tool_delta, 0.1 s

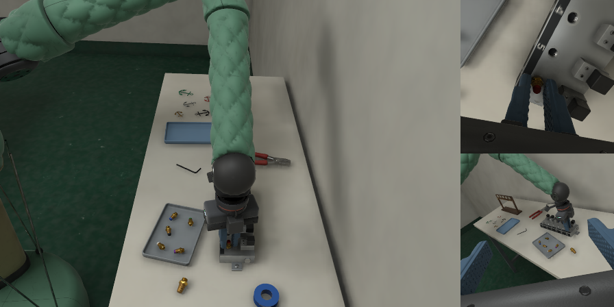R -355 336 260, 64 19 74, 74 9 -67, 110. L 31 714 577, 0 100 0, 97 0 25, 16. Camera 1563, 3 62 78, 100 -5 0

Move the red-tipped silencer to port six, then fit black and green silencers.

R500500500500500500500 L500500500500500446500
